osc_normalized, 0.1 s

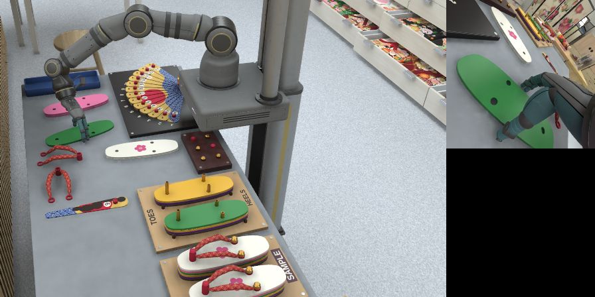R 534 -9 -1, 0 2 -100, -28 96 2, 81, tips 12 -11 103, 17 90 104, 3 89 106. Base. Camera 558 1450 984, -27 -75 -60, -95 31 5

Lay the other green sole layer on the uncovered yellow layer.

[0.000, 0.000, 0.000, 0.000, 0.000, 0.000, -0.92, 0.000, 0.035, 0.006, 0.000, -0.031, 0.006, 0.000, -0.020, 0.000, 0.000, 0.000, 0.000]
